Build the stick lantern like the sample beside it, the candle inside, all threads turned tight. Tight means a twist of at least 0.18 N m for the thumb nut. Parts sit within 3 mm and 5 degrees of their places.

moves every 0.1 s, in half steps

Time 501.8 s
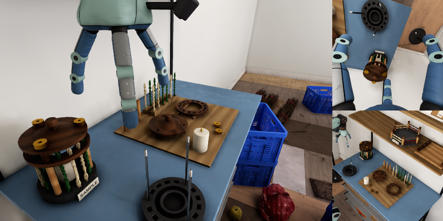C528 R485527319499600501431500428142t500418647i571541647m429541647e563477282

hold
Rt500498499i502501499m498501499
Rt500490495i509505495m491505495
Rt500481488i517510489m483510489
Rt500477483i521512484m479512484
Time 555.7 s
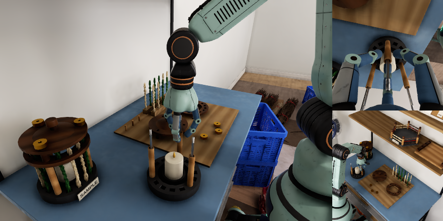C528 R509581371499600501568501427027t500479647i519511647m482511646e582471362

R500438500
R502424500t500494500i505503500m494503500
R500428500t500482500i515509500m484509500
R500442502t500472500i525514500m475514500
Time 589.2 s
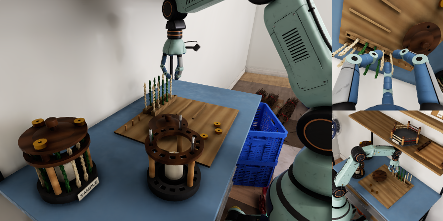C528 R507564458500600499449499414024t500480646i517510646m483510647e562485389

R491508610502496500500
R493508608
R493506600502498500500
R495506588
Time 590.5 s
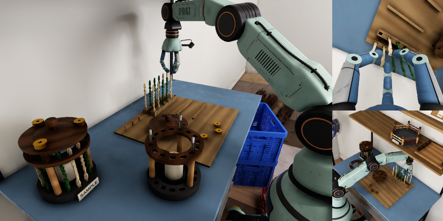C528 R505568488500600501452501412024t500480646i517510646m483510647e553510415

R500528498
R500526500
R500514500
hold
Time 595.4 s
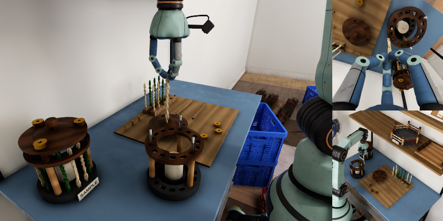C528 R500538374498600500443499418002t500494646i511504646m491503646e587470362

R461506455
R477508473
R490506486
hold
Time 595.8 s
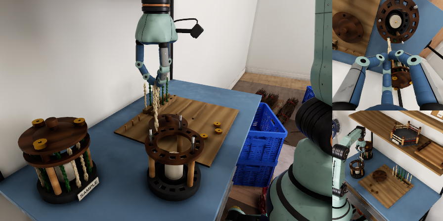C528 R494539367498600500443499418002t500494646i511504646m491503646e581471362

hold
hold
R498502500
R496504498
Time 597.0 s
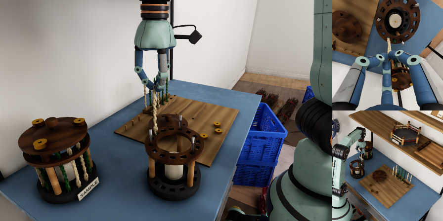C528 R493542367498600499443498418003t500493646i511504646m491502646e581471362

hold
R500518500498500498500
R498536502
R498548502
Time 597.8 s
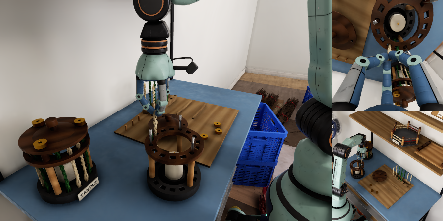C528 R493562367499600498443498418003t500493646i511504646m491502646e576472363

R500550500
R502534500
R502522500
R500518500
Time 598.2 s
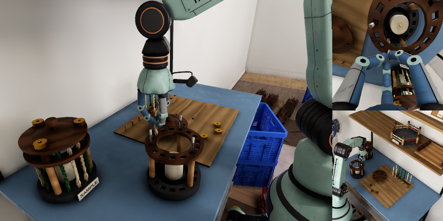C528 R493569367499600498443498418003t500493646i511504646m491502646e574473363

R498516500
R500510500500502498500
hold
hold
hold
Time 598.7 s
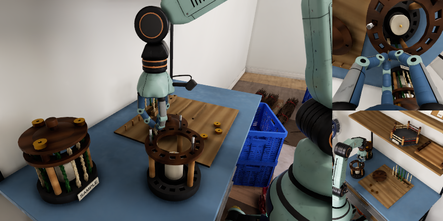C528 R493570367500600498442498418003t500493646i511504646m491502646e573474363

R500506500
R500512500t500502499i494497497m505498497
R500510500t500501500i498499499m502499499
Rt500499500i501501500m499501500
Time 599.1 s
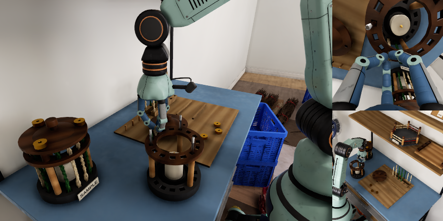C528 R493572367499600498442498418004t500493646i511504646m490503646e572474363

Rt500497500i503502500m497502500
Rt500495500i504503500m496503500
Rt500491500i506505500m495505500
Ri502503500
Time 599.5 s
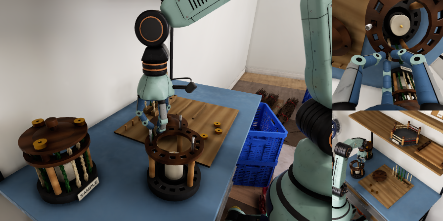C528 R493572367499600498442498418016t500486646i516508646m486506646e572474363

hold
R500496500t500496500i501501500m498502500
R500482502i501501500
R500468506t500498501
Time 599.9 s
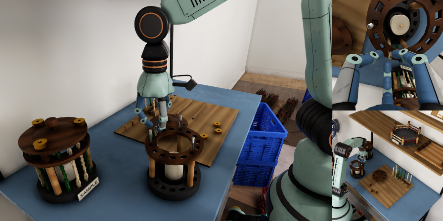C528 R493570367499600498442498418022t500481646i517509646m484509646e573474363

R501472522500498500500
R501482544
R504494570500498500500
R505498590500498500500
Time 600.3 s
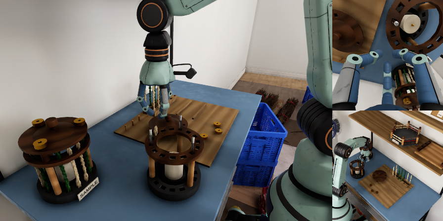C528 R494566379499600498443498418023t500481647i517509646m484509646e574473364

R505500602500496500500
R505502606502496500500
R505500608
R507500606502498500500
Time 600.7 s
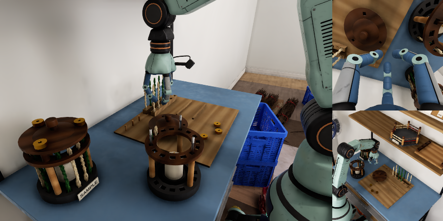C528 R495566402500600498445498416023t500481647i517509646m484509646e570475368

R507500608502496500500
R505502608
R505502606502498500500
R505500608504498500500
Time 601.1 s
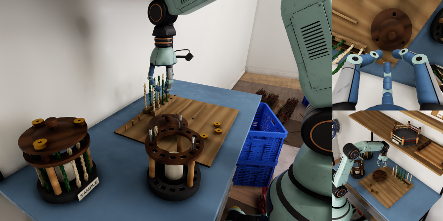C528 R497566426500600498447498415023t500481647i517509646m484509646e565479376

R505500608504496500500
R505500608
R505500606502498500500
R505500608502496500500
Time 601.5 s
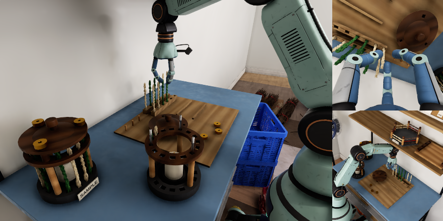C528 R499566449500600499449499414023t500481647i517509646m484509646e559486387

R505502606
R505502606502498502500
R505502598502498502500
R505502586502498500500
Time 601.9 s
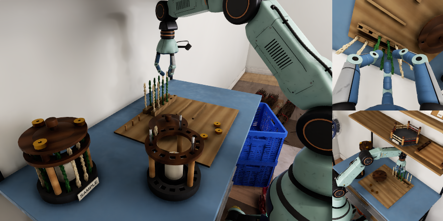C528 R500566472499600500451500413023t500481647i517509646m484509646e554497402

R504504562502498500500
R501504538
R500502516
hold
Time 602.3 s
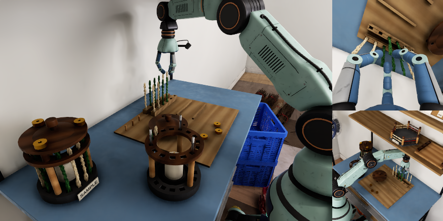C528 R501567479500600500452500412023t500481647i517509646m484509646e552504409

hold
hold
R500514498
R500528498500498500500
R500530498
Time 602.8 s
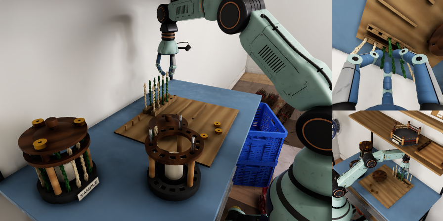C528 R501570479500600500452500412023t500481647i517509646m484509646e552504409

R500526500
R500514500
hold
hold
R500500500t500506500i496498501m504498501
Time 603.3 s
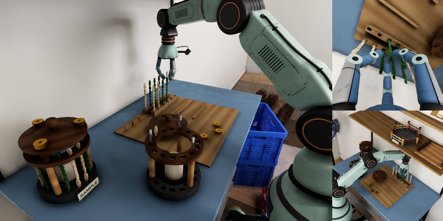C528 R501573479500600500452500412023t500481647i517509646m484509646e552504409

hold
Rt500506500i495498500m504498500
Rt500506500i494497500m505497500
Rt500506500i494497500m505497500
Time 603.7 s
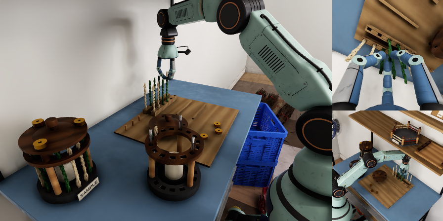C528 R501573479499600501452500412010t500488647i512507647m488507647e552504409

Rt500506500i495497500m505497500
Rt500504499i498499499m502499499
Rt500503498i494497496m506498496
Rt500504497i491496495m509496495
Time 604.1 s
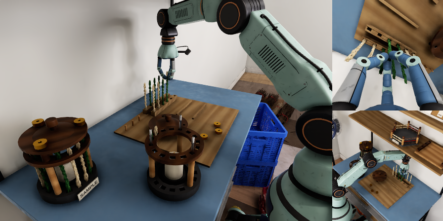C528 R501573479499600501452500412004t500493647i510505647m489505647e552504409

Ri491496495
Rm508497496
hold
hold
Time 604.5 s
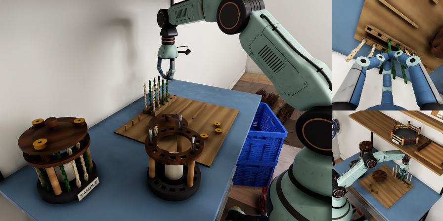C528 R501573479499600500452500412003t500494646i510504647m490504647e552504409

R500486500i492497496
R500470500
R500458500
R500452500
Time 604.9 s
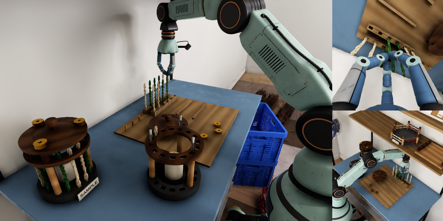C528 R501566479499600501452500412003t500494646i510504647m490504647e552504409

R500456500
R500470496
R503484480
R507494458
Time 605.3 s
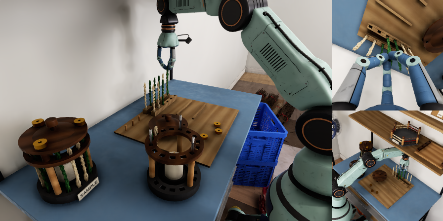C528 R501560476499600501452500412003t500494646i510504647m490504647e553502407

R512496430500498500500
R515498409
R517496399500498500500
R519496395
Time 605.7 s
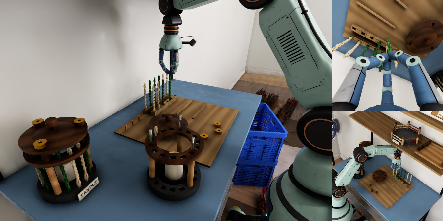C528 R504560456499600501454501411003t500494646i510504647m490504647e559488392

R519496393498498500500
R519496393498496498500
R517494393
R517492393498498500500
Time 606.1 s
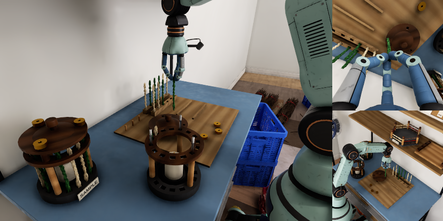C528 R508559432499600501455501411003t500494646i510504647m490504647e569477377

R519486397498498500500
R519480397498498500500
R517476399498498500500
R515470399
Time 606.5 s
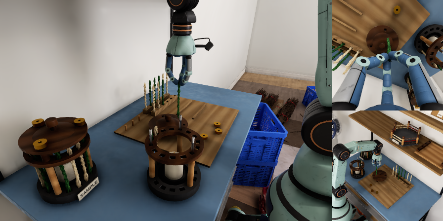C528 R511555410499600501457500410003t500494646i510504647m490504647e581472364

R515464401498498500500
R517460403498496500500
R515454403
R515452407496498498500
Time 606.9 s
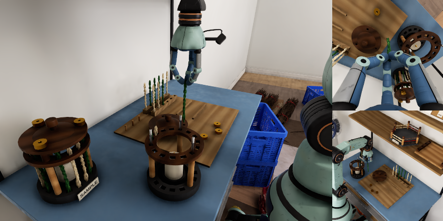C528 R515546388498600501458500409003t500494646i510504647m490504647e594469358

R515452405
R515456403498498500500
R515466399498498500500
R515476399
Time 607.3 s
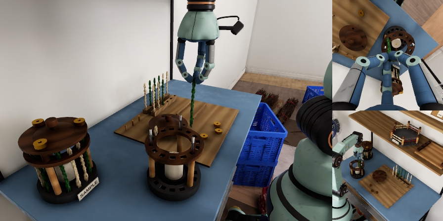C528 R518538367498600500459499409003t500494646i510504647m490504647e605469360

R513486410496498500500
R510494428
R506508450498498498500
R503520470
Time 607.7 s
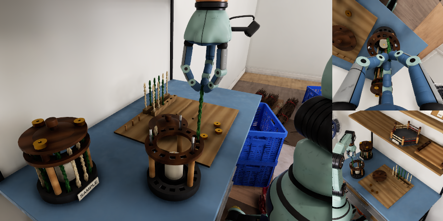C528 R520538353499600499461499408003t500494646i510504647m490504647e607470365

R500514488i491498496m509498496
hold
R500500500
hold
hold
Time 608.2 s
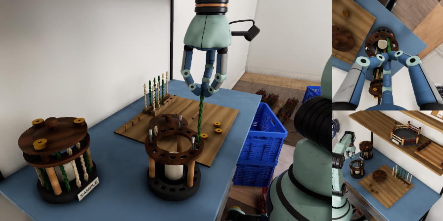C528 R520539352499600499461498408003t500494646i510504647m490504647e606470365

R498502496
R496504492
R496504494
R498504498
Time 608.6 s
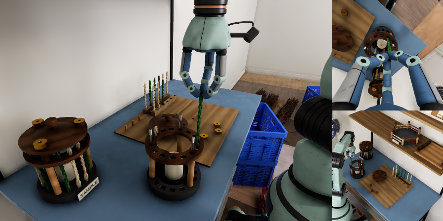C528 R520540351499600499461498408003t500494646i510504647m490504647e606470366

R500506500
R500508500
R500510500
R500510500
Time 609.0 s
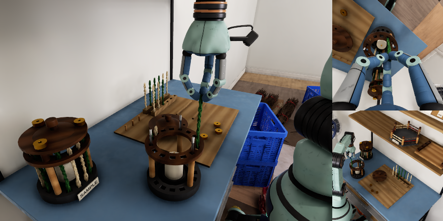C528 R520542351499600499461498408003t500494646i510504647m490504647e605470365

R500506500
hold
hold
R500518502498500502500
